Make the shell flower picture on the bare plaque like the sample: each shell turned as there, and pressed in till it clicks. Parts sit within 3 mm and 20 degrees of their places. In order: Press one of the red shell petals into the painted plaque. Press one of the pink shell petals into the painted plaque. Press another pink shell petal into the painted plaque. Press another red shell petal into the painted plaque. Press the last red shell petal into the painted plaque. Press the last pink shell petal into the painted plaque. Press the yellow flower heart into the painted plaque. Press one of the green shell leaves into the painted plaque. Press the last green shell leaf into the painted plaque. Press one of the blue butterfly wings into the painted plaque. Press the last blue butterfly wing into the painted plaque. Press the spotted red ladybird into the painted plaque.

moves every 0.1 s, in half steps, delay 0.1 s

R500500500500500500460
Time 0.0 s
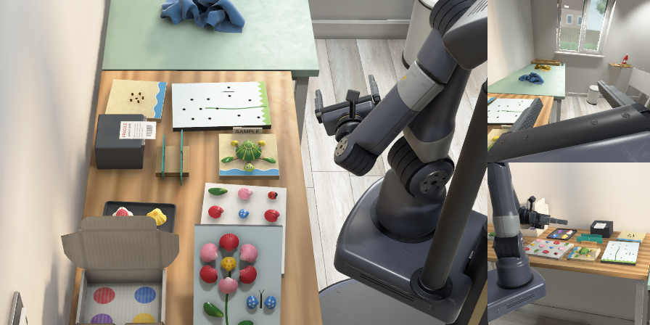C546 R565792597501507600593463502110e604715553

R491506485496500501460
R475512461490500503460
R465514448482498506460
R466510446472498509460
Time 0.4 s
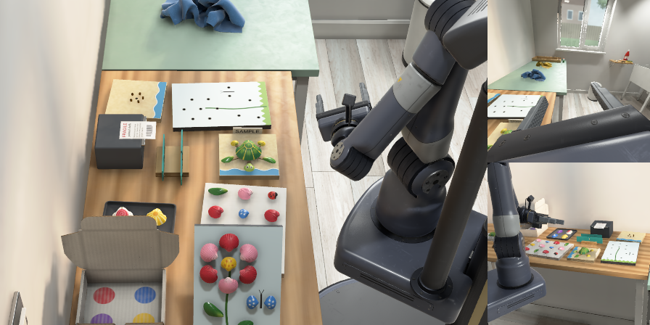C546 R562794591501513599594465504082e602715552

R471506452466498511500
R473504458464498512500
R473504458464498512500
R474502460464498512500
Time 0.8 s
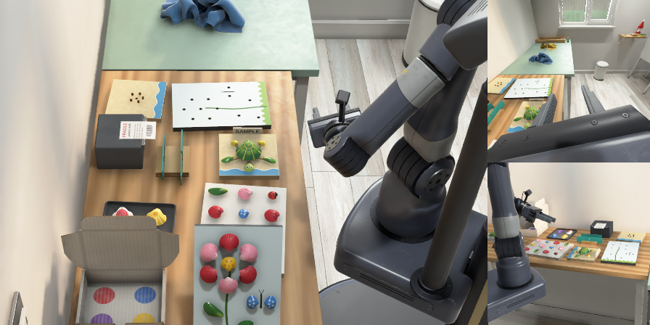C546 R555795580497537593596474513047e608715556

R474502460464498512500
R475502461466500511500
R475504461466500511500
R475506461464500512500
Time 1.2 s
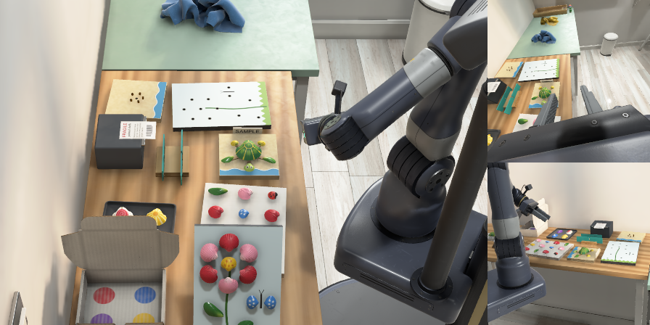C546 R550796571493560579597487519047e615716560

R477506460464500512500
R476504458464500512500
R476506458463500511500
R477508460465500510500
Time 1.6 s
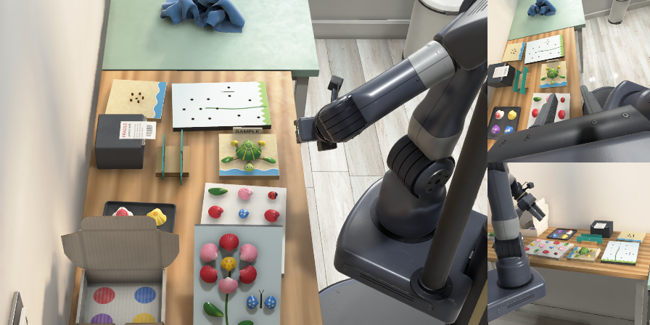C546 R544797561487579560598501520047e620717562

R477508460465502510500
R476508458465502510500
R477510460465500510500
R477510460463500511500
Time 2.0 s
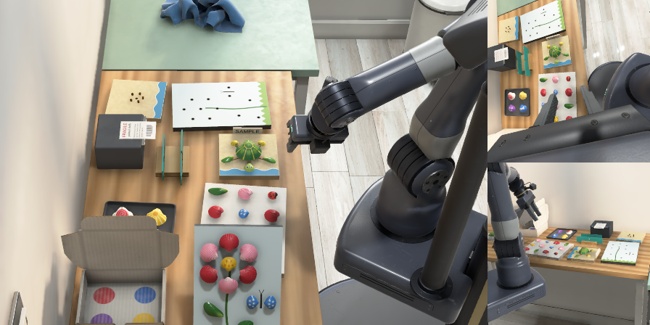C546 R539799551482591537598512517047e622717561

R477510460463502508500
R478512459463502508500
R475518454464502505500
R471522446463504501500
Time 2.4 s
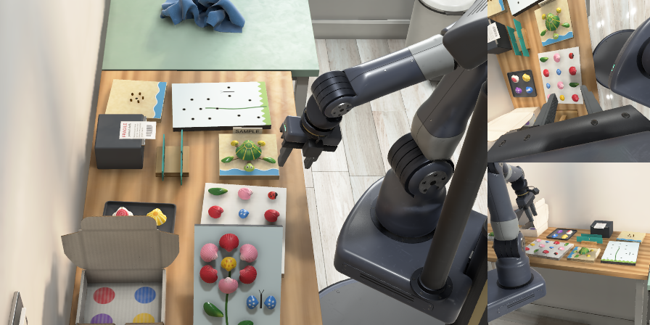C546 R534802542477597511597522511047e624718559

R466534436473508491500
R461548429485512481500
R464560434496514475500
R471566446503512475500
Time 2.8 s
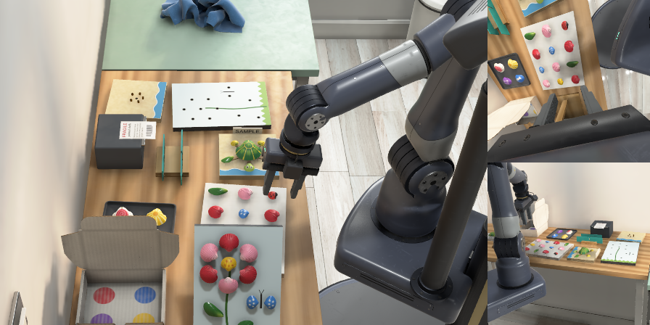C546 R527810527487599496599513500047e609715555

R481564462504506479500
R489554479503502488500
R497534492
R502514499
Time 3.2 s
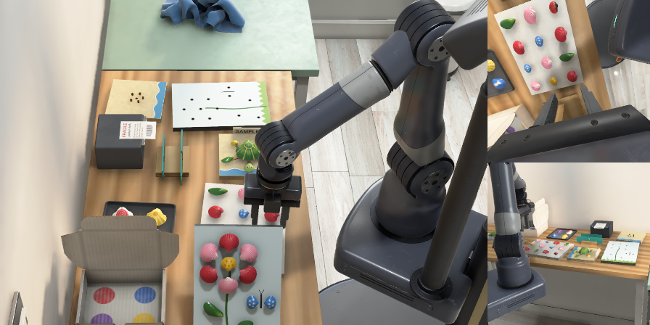C546 R523823520500600500600500496047e588716547

hold
hold
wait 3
R502498503
hold
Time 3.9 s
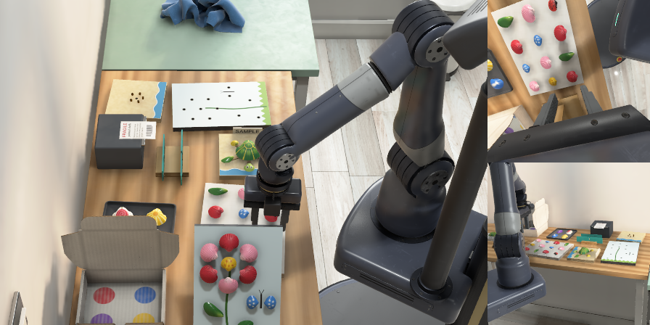C546 R523824519500600500600500496047e587717546

hold
R501504502
R506536501500502500500
R510568500500504500500
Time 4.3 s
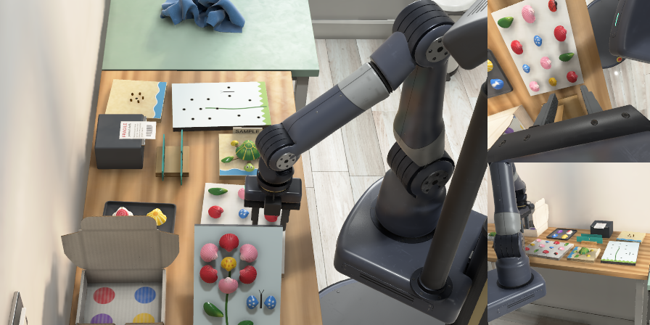C546 R523824520500600500600500496047e587716546

R510578497499504498500
R510576497
R507562500
R504548499
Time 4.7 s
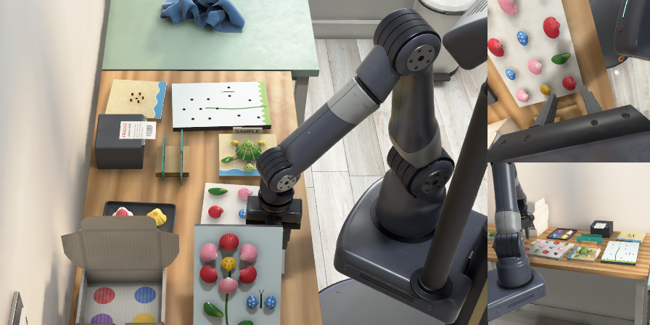C546 R525840519501600500600499493047e577719542

R503542500
R501538502
R501524502
R501510502
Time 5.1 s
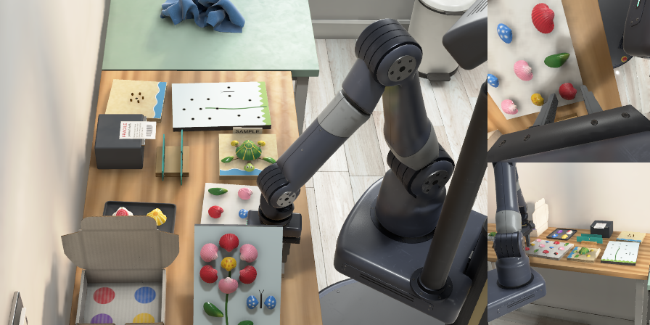C546 R526850519501600500600499493047e569722539

R501502502
hold
R501500502500502500476
hold
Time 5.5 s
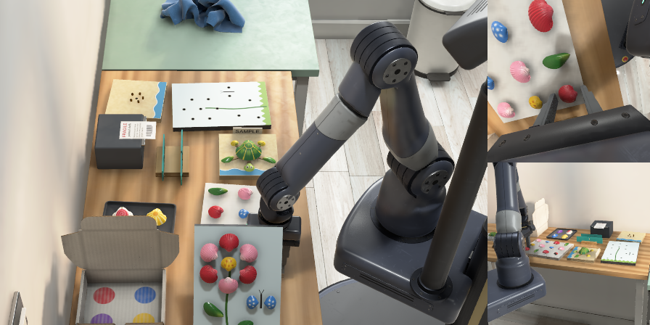C546 R526852519501600500600499493047e568723538

hold
hold
hold
hold
R501482502
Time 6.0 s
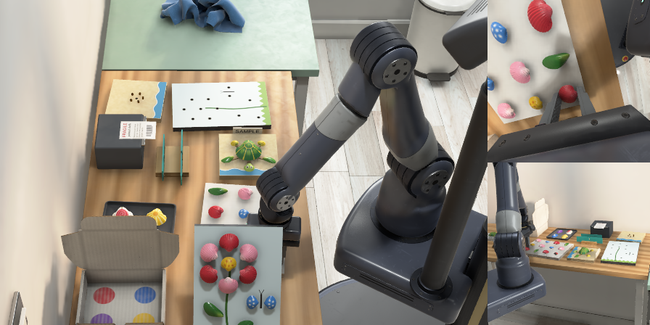C546 R526852519501600500600499492033e568723538

R500464503498500501500
R498442514498500504500
R492426529499504508500
R483432553496512518500
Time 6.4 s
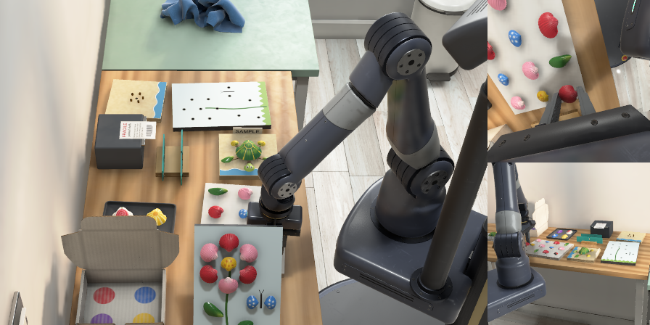C546 R525843521498600499600502492033e574720541

R476446577494518525500
R475460585495524526500
R477472578495528524500
R477480575496532521500
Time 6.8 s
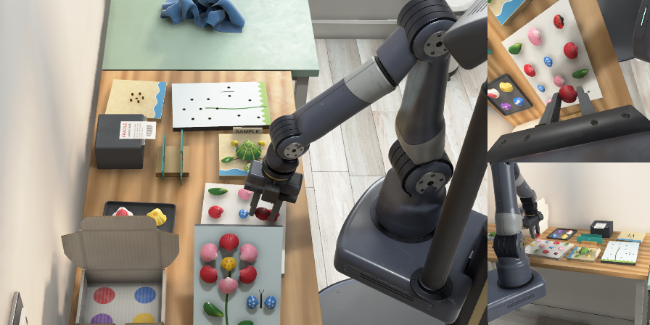C546 R519832536481598496596518476033e589716550

R479486574497534515500
R480490576499536508500
R480492579498538504500
R481492580497538502500
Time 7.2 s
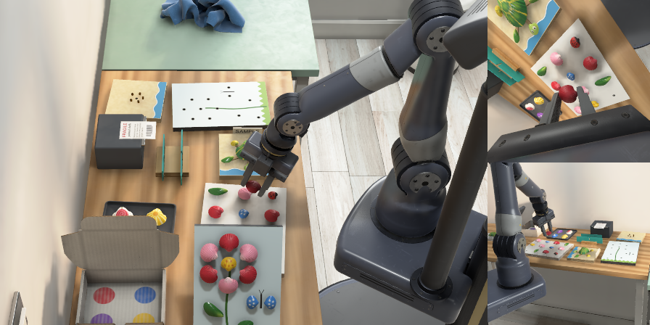C546 R514829553471596500584525452033e593715553

R481494580496536501500
R482496582496536501500
R481496580497538502500
R483496579497538502500
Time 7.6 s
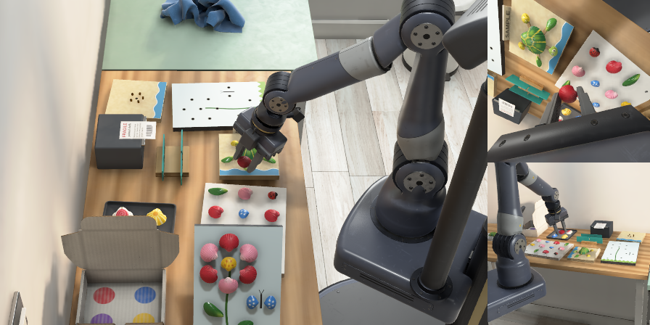C546 R509828570471596504567524430033e589716555

R483498579497538502500
R481498580496538505500
R481498577496536505500
R483498579495536504500
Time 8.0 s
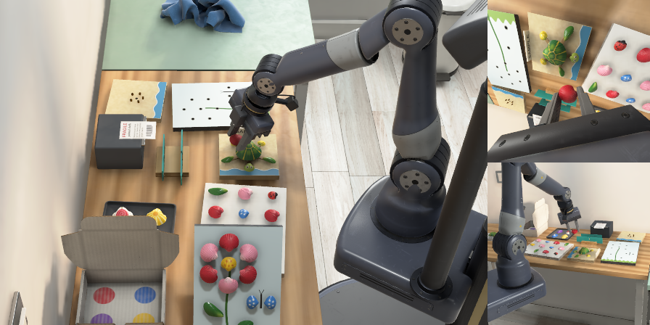C546 R504828587470595510543522413033e583717559

R483498579495538504500
R483498579496538505500
R483498579496536505500
R483500579495536506500
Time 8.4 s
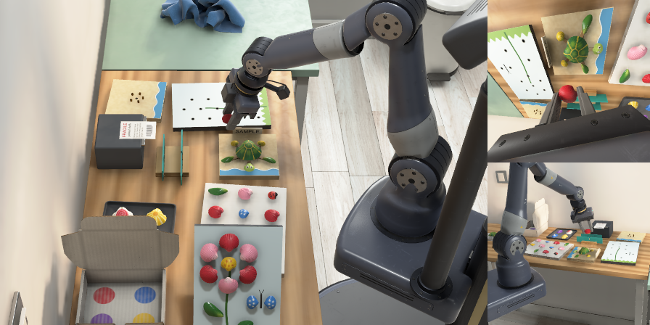C546 R499827604471595514516520403033e576720566

R483500579495538506500
R483502579495538506500
R484504578494536505500
R486508571490532497500
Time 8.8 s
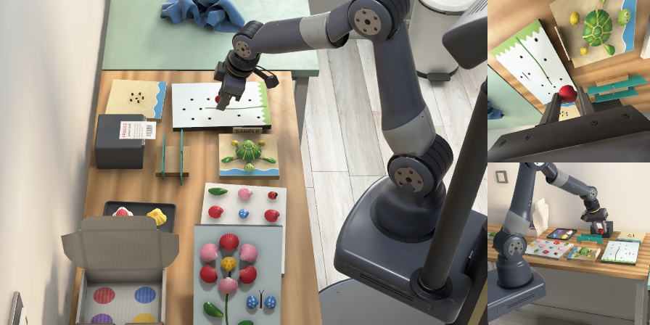C546 R494828621472594518488515402033e570723573

R490512569484532489500
R490516566482528483500
R490520569481526482500
R490530569481520479500
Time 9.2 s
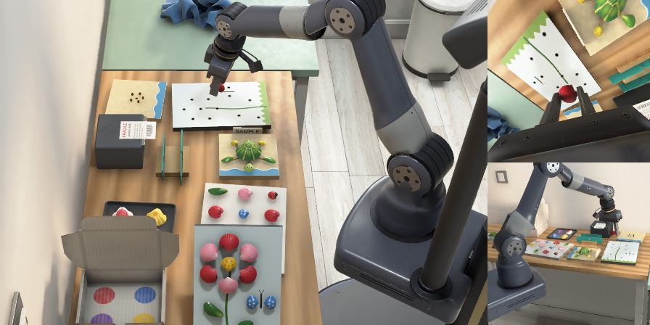C546 R491831636485598511467506406033e561731584

R490538563481516479500
R494542545488510484500
R498540527494504492500
R499522511
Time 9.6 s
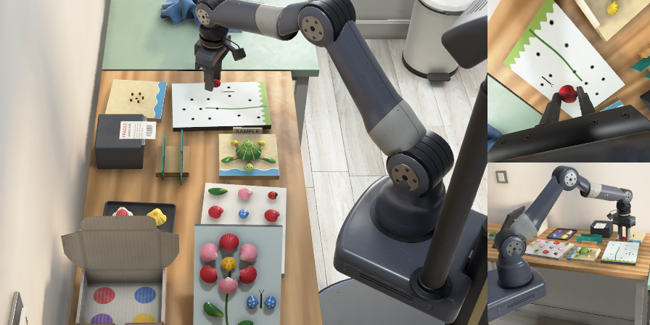C546 R488840648500600500458500409033e550747598

R500506503500500500500
R502498499
hold
hold
hold
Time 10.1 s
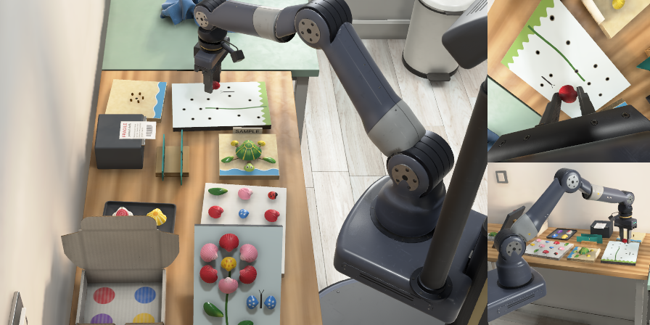C546 R488841649500600500458500409033e548750600

R502498499
hold
R500498497
hold
R502498499
hold
R498506501500502500500
R487520503500504500500
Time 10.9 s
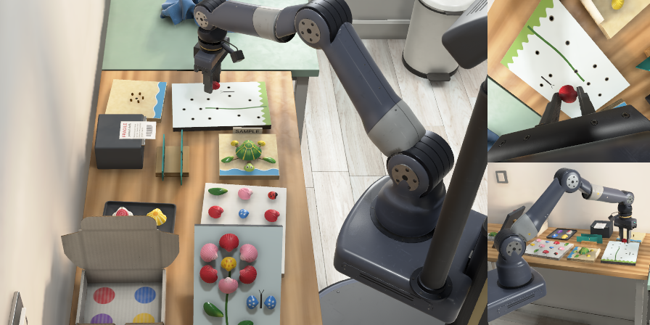C546 R488841649500600500457500409033e548750599

R485530504
R493528500
R500524500
R502518499
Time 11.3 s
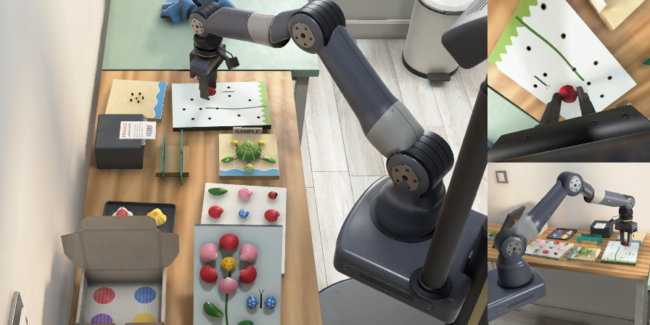C546 R486848649500600500456500410033e545754601

R502516499
R502516499
R502512499
hold
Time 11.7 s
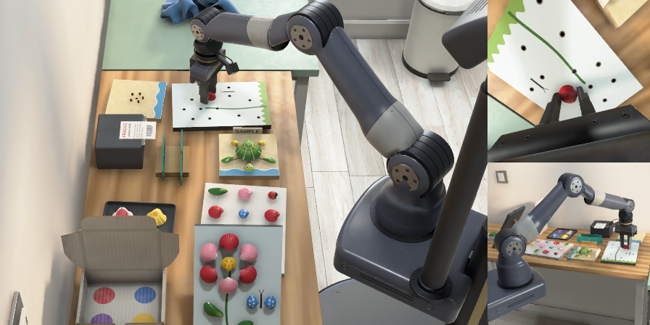C546 R485852649500600500456500410033e545755602

hold
R503510500
R503520500
R503520498
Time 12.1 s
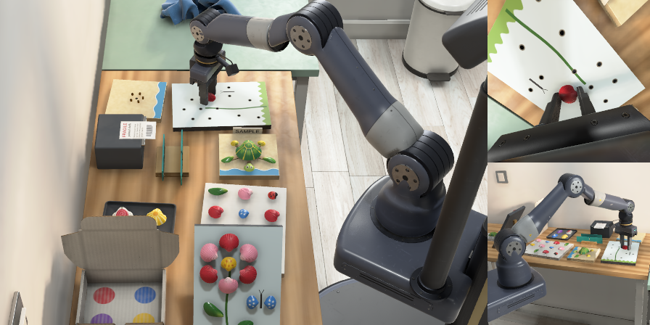C546 R485852649500600500456500410033e544756602

hold
hold
R503506498
R504496499
R504492499
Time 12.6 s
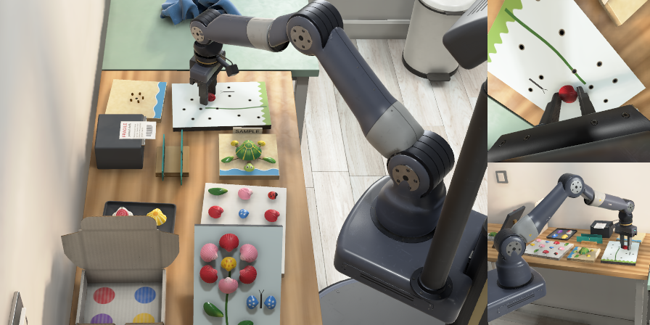C546 R485852649500600501456500410033e544756602

hold
hold
R503492498500500500510
R503492498500500500507
hold
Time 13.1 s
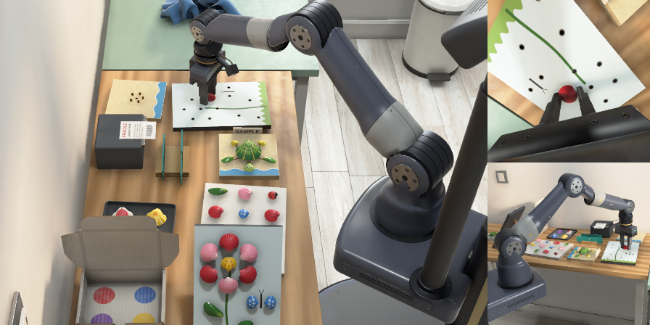C546 R485852649500600501456501410035e545756602

hold
hold
hold
R502470499
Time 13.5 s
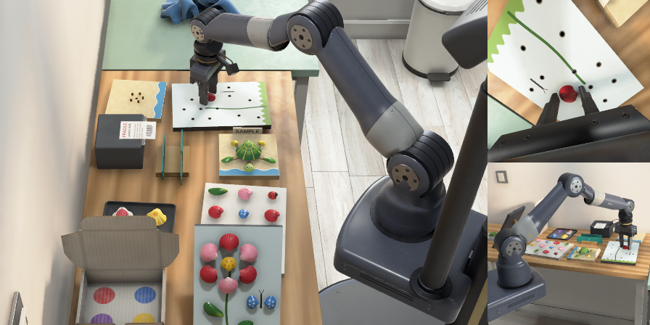C546 R486851649500600500456500410040e545755602

R501442494501500502507
R499432473509494511500
R497436447515488519500
R497448434519484521500
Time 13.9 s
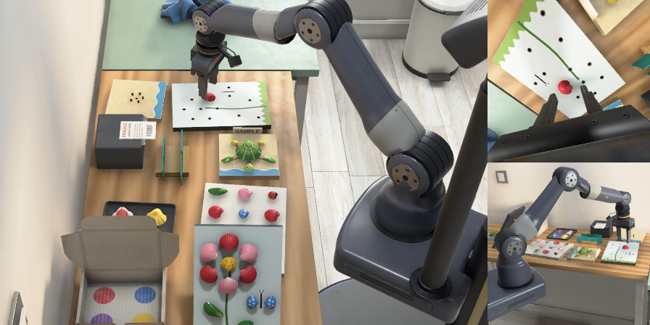C546 R485840645494600504459502409047e548748597

R499462433519478521500
R497474434517474519500
R497480437518472517500
R498484436514470512500
